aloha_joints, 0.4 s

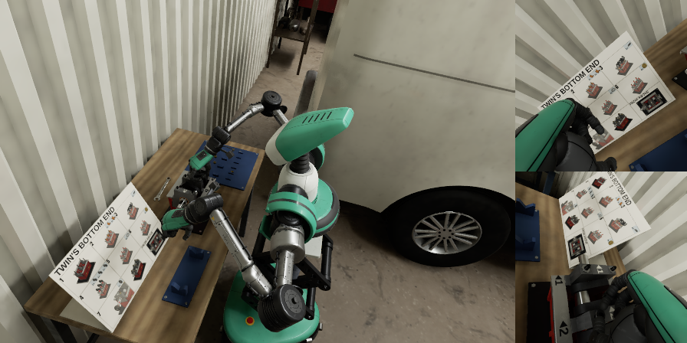R joints 123 48 -109 121 88 -47 26, 449 -35 183, 1 0 -100, 64 77 1, 3, tips 18 33 106, 19 59 108, 6 45 62, -10 42 56, -22 42 51. L joints 101 101 -63 134 90 -81 33, 380 340 282, 0 1 -100, -100 1 0, 22, tips 15 -21 124, 15 -73 125, 6 -43 74, -10 -40 66, -21 -39 60. Torso joints 229. Base. Camera 96 935 1112, 9 -77 -63, -96 -23 14
[1.762, 1.768, -1.097, 2.340, 1.575, -1.415, 0.584, 0.23, 0.015, -0.021, 0.124, 0.015, -0.073, 0.125, 0.006, -0.043, 0.074, -0.010, -0.040, 0.066, -0.021, -0.039, 0.060, 2.142, 0.839, -1.898, 2.114, 1.536, -0.824, 0.459, 0.04, 0.018, 0.033, 0.106, 0.019, 0.059, 0.108, 0.006, 0.045, 0.062, -0.010, 0.042, 0.056, -0.022, 0.042, 0.051, 0.229, 0.000, 0.000, 0.000]

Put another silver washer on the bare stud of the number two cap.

[1.762, 1.768, -1.097, 2.339, 1.575, -1.415, 0.584, 0.23, 0.015, -0.021, 0.124, 0.015, -0.073, 0.125, 0.006, -0.044, 0.073, -0.010, -0.040, 0.066, -0.021, -0.039, 0.060, 2.123, 0.838, -1.909, 2.118, 1.505, -0.809, 0.472, 0.00, 0.018, 0.038, 0.104, 0.019, 0.054, 0.106, 0.006, 0.045, 0.062, -0.010, 0.042, 0.056, -0.021, 0.041, 0.051, 0.229, 0.000, 0.000, 0.000]
